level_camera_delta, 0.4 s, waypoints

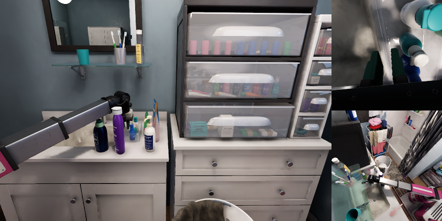R -237 423 985, 2 98 18, 100 -3 4, 18. Camera 494, 0 31 95, 100 -1 0

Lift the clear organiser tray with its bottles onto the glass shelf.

R500513500
